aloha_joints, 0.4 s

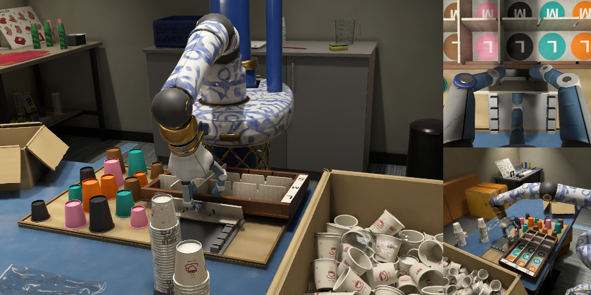R joints -8 71 -23 44 25 94 -57, 593 22 72, -42 9 -90, 63 75 -22, 42, tips 0 -28 147, 26 15 147, -25 15 147. Torso joints 502. Base. Camera 1575 227 546, -93 -15 -34, -14 99 -4
[-0.142, 1.240, -0.402, 0.773, 0.436, 1.633, -0.989, 0.30, 0.000, -0.028, 0.147, 0.026, 0.015, 0.147, -0.025, 0.015, 0.147, 0.502, 0.000, 0.000, 0.000]

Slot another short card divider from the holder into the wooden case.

[-0.145, 1.231, -0.403, 0.791, 0.437, 1.592, -0.995, 0.20, 0.000, -0.020, 0.147, 0.020, 0.012, 0.147, -0.018, 0.011, 0.147, 0.502, 0.000, 0.000, 0.000]
